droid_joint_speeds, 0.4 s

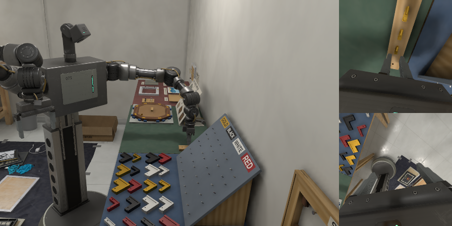R joints 146 46 -132 113 -79 34 147, 450 -374 1171, 0 0 -100, 0 -100 0, 110. L joints 87 50 -109 75 -69 3 -19, 552 473 853, 0 0 -100, 70 -71 0, 22. Torso joints 757. Base. Camera 1447 -756 1643, -61 70 -37, 74 67 5

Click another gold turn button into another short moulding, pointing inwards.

[0.00, 0.00, 0.00, 0.00, 0.00, 0.00, 0.00, 0.00, 0.00, 0.01, 0.00, 0.01, 0.00, 0.00, 0.00, 0.80, 0.000, 0.000, 0.000, 0.000]
